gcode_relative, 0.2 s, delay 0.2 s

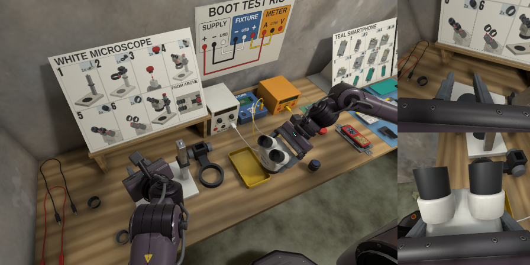R 448 12 121, -2 71 -70, 100 3 0, 98. L 521 441 226, 84 22 -50, 26 -97 0, 34. Base. Camera 151 399 762, 60 -23 -77, -38 -92 -1

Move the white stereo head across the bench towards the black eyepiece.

T1 G91 G1 X12.8 Y-43.9 Z-3.0 A0.0 B0.1 C2.5 S87.8
